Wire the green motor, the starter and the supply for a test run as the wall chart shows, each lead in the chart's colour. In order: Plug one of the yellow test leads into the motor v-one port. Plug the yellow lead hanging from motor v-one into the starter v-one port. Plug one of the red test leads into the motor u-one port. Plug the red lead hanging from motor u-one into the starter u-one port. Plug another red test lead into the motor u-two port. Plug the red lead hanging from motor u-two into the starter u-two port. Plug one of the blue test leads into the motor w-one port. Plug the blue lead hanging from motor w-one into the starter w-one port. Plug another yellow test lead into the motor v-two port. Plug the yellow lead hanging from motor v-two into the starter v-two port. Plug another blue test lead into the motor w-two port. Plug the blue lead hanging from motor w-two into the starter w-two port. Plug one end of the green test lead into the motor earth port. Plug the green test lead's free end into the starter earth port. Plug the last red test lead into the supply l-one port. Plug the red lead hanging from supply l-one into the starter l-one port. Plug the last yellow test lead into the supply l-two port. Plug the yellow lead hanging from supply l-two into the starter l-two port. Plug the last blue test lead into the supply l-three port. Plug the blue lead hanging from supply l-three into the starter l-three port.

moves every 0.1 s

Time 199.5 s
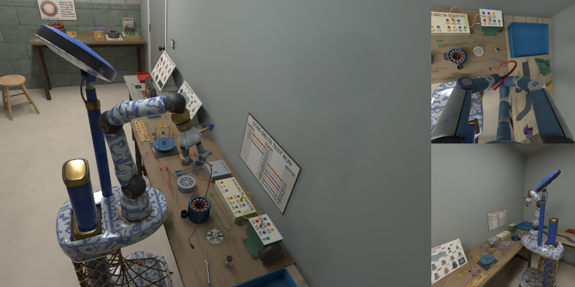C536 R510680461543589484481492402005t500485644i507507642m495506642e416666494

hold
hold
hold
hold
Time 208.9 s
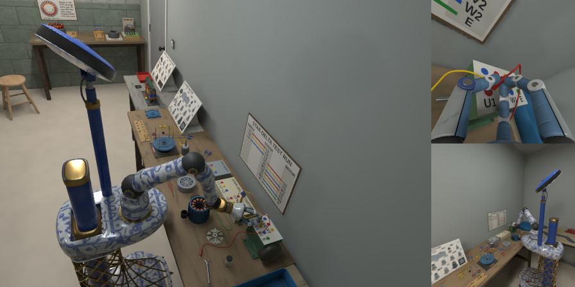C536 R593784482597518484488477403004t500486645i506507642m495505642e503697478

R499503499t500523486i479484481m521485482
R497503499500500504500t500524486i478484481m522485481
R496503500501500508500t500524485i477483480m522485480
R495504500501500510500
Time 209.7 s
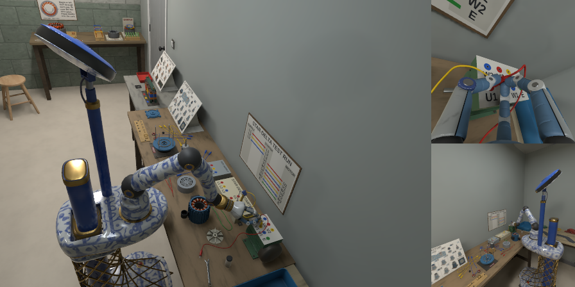C536 R591784483594530484491478403004t500487644i506508643m496507642e499692478

R497511500
R498511500
hold
hold
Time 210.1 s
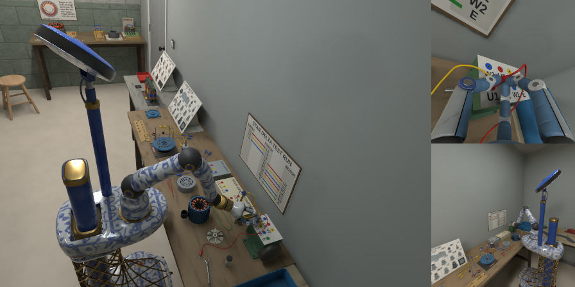C536 R591785483594530484491478403005t500488644i507508643m497507642e499692478

hold
R499504499t500522487m521484480
R501499499500500505500t500516491i482486486m514488487
R503497498501500515500t500502499i498495498m499497499
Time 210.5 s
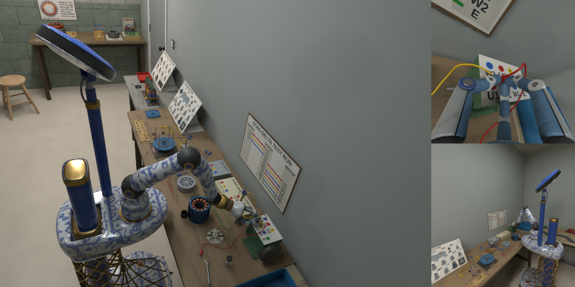C536 R590785483592535484492478403004t500488644i507508643m496506642e498691478

R503496497501500525500t500493502i509502503m488503504
R503496497502500528500t500492503i512503504m487504504
R502498497502500528500t500493502i513503504
R501501499503500525500t500496502
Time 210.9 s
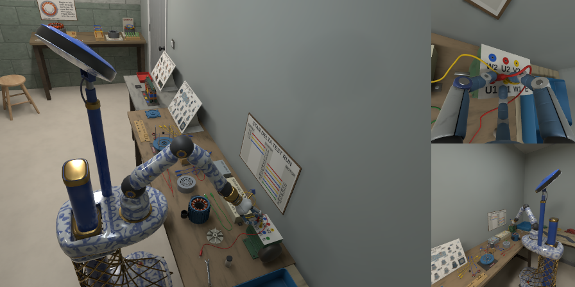C536 R591784482576564486500479402023t500478647i517510646m485509646e490682485

R502498502504499518500i502500501
R504494502503499513500i499500500
R503493501502499511500t500501499e502517557
R503494501501500511500t500502499e505517536
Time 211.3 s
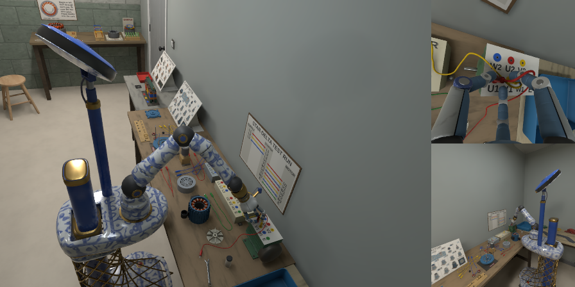C536 R591783484559580491507484401026t500478647i518510647m483510646e489686509

R502497497501501515500e511519521
R504497498502500522500i499500500
R505496499503499528500t500501500
R505496498504498531500
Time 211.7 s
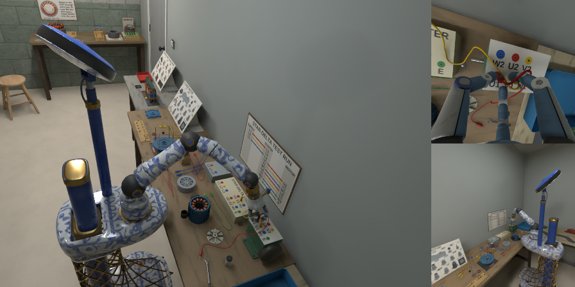C536 R592781484529595495512491401024t500479647i517510647m483510646e497696514

R504497497504499527500
R501499498503499515500i501500500
R500500499501500505500
hold
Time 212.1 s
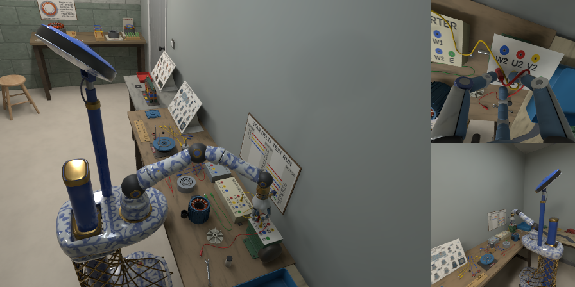C536 R592781484510599497515496401024t500480647i517510647m483510646e507707507

R500501499501500500500
hold
hold
Rt500502500i499499500
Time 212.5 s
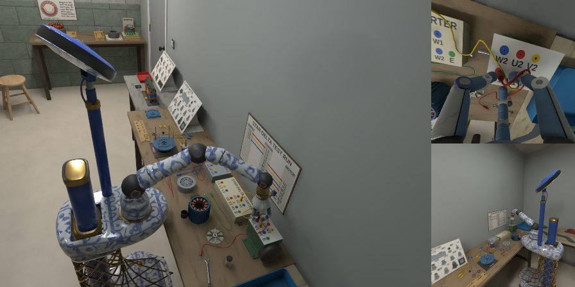C536 R592781484510599498515496401024t500480647i517510647m483510646e507707507

Rt500505500i496497500m504498500
Rt500505500
Ri496498500m504498500
Rt500500499i495498500m504498500
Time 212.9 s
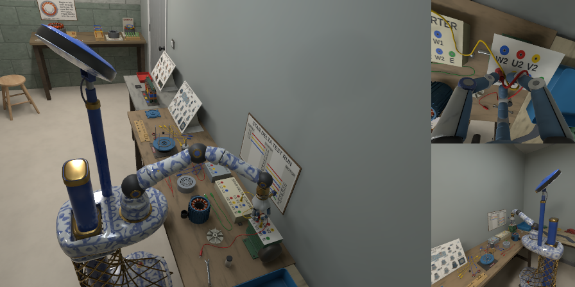C536 R592781484510599498515497401015t500484647i513507647m486508646e507707507

Ri495498500m504498500
Rm504498500
Rt500506498i495497497m504497497
Rt500515493i485491489m515491490
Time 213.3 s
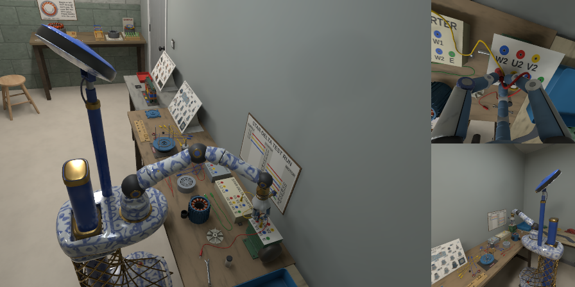C536 R592781484510599498515497401009t500483646i509506646m491506646e507707507

Rt500524487i474485479m525486480
Rt500523487i476485480
R501499499
R502498499t500519489i480486483m518489485
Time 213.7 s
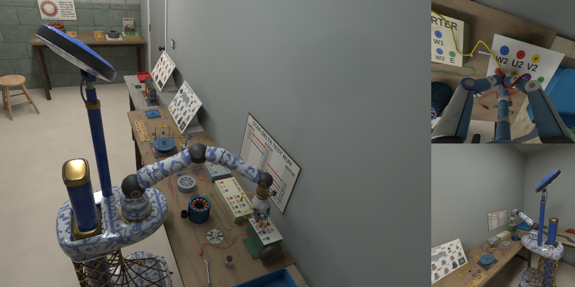C536 R592781484510599498515497401000t500491643i503505644m496502642e507707507

R502500499t500519489i478484481m521488483
R502504499t500520487i477483478m523487480
R501509499m524488480
R501513499t500522486i476483477m526488479
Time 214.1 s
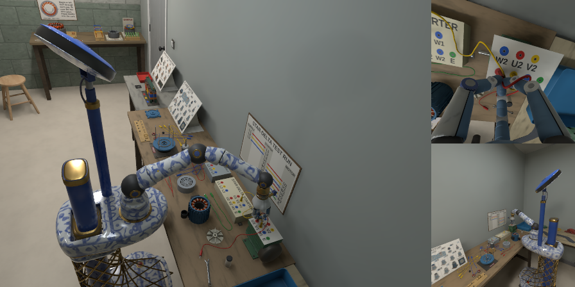C536 R592781484511599499515497401000t500491644i502505643m494500643e508707507

R501516499i476482476m527488478
R501519499
R501520499i476482476
hold
hold
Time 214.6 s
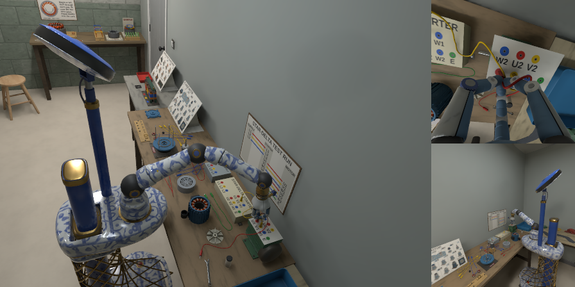C536 R592781484512599499515497401000t500491643i502505643m493500643e507707507

R501520498
R500521497
R501521496
R504520496
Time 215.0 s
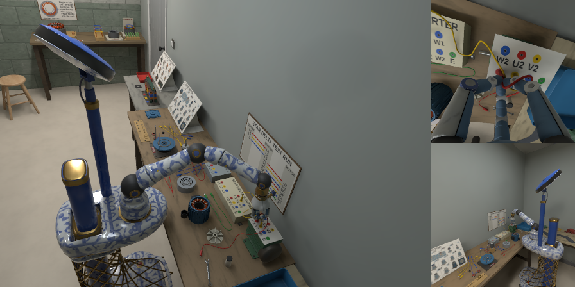C536 R591783484511599500515498401000t500491643i501505642m493499643e507707507

R505516497i477483478
R506516499
R504516500
R502516500
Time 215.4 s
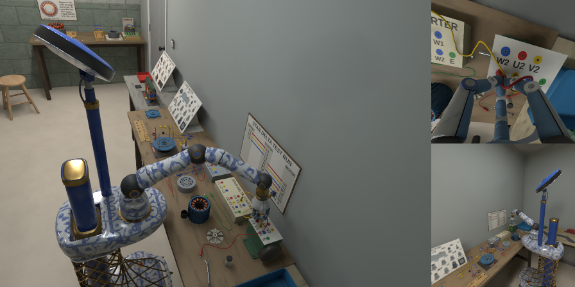C536 R591783484511599499515498401000t500491643i501505642m493499643e508708506

R502515498
R503514497
hold
R503514497
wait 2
R502507498t500519489i480485482m524490481
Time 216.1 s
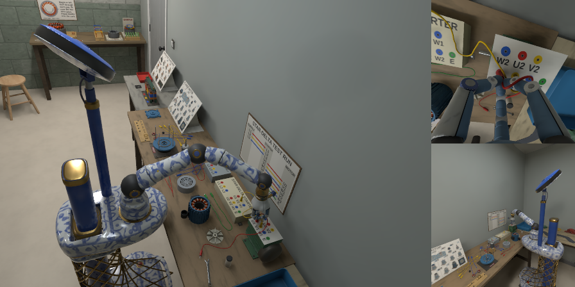C536 R591783484511599499515497401000t500491643i501505642m493499643e508707507

R500499499t500507496i494493494m511498493
R499486500t500492502i512503503m494507502
R497472499499499500500t500487503i518507504m487511504
R486463495499495500500t500487502i521508505m487511504
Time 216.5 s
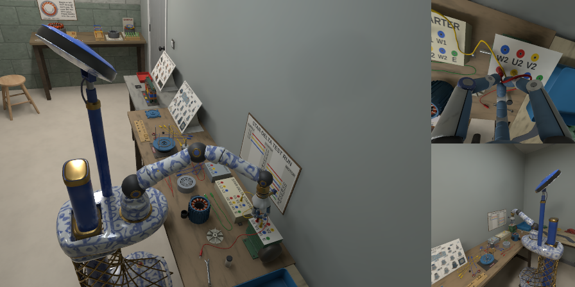C536 R591777484511599498515497401010t500484645i509507644m489504644e506705507

R473466491499489502500i515506503m492508502e479471503
R460480486499482503500t500498500i505501501m497504501e474468503
R450498482499477504500i500499500e471467501
R446512480499474505500
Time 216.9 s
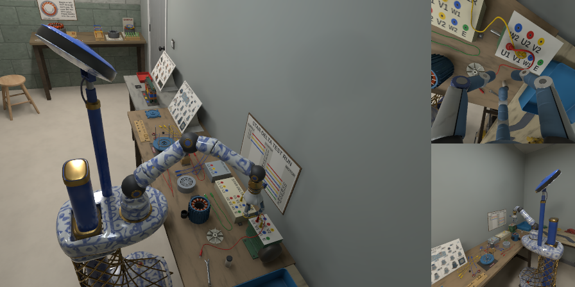C536 R579768479509600499533496406031t500476646i522512647m481511646e495691507

R446518481499473506500
R448522481499472505500i499500500
R449525482499472505500
R450527481499472504500
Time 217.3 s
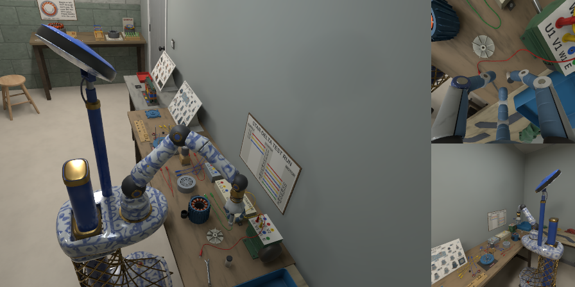C536 R554777470503600500570498429030t500477646i520512647m481511647e485681503

R451529482500473504500
R453532483500473503500
R456535484500473501500
R460538486500474500500
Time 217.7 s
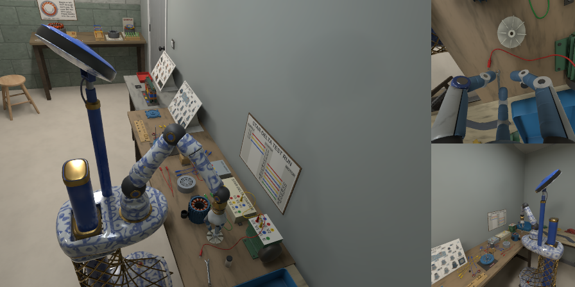C536 R535790463500600500592500462030t500477646i520512647m481511647e480676496

R465540487500475500500
R479537492500481500500
R491530497500488500500
R498517499
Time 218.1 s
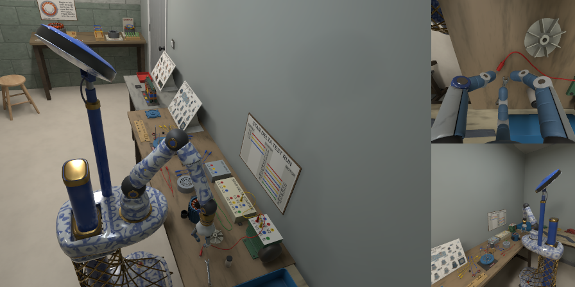C536 R525806459500600500599500489030t500477646i520512647m481511647e485679490

R499505500499498500500
R500500500
R500500500500500500500
hold
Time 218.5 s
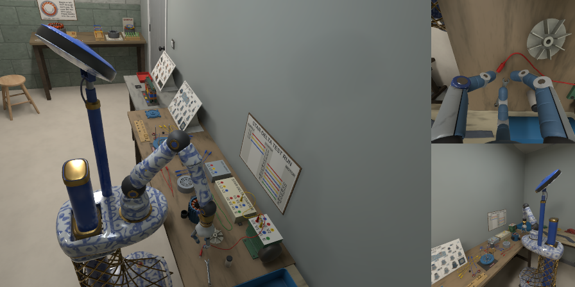C536 R525807459500600499600500491030t500477646i520512647m481511647e485679490

R500500500
R500501500
R501510500
R501520499
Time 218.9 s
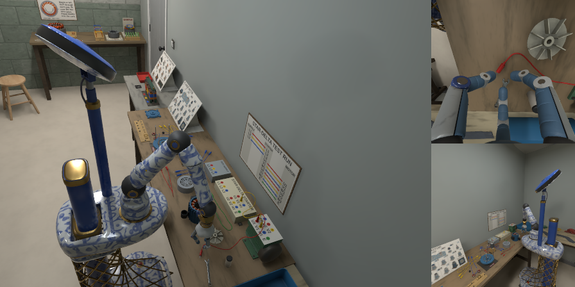C536 R525809459500600500600500490030t500477646i520512647m481511647e487680489

R501526498
R501526498e519517494
R501525499500500500500
R500524500
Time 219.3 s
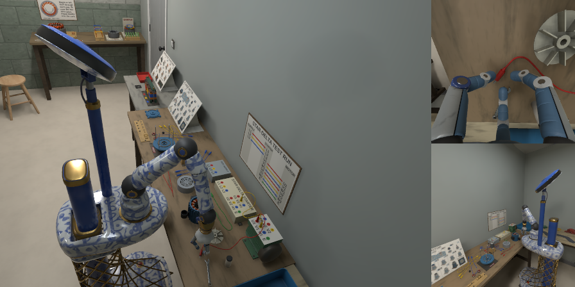C536 R525820458500600500600500490030t500477646i520512647m481511647e495687487

R500520500
R500515500
R500511500
R499510500
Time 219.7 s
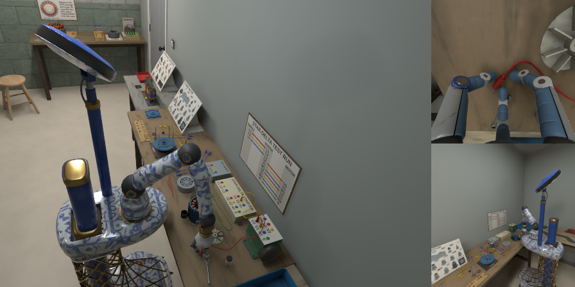C536 R525826458500600499600500490029t500477646i520511646m481511646e498691484

Rm501500500
R500510500t500504499i494497498m506497498
Rt500509497i488493495m513493495
R500510500t500515494i481489490m519489490
